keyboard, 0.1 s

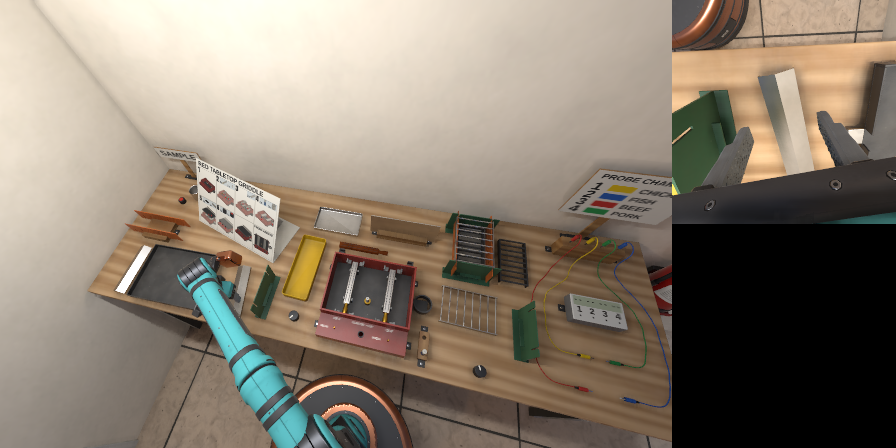R -456 1012 319, 0 100 0, -100 0 6, 69. Base. Camera 1957, -6 86 52, 100 7 0

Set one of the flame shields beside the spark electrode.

> d1 f15 w3
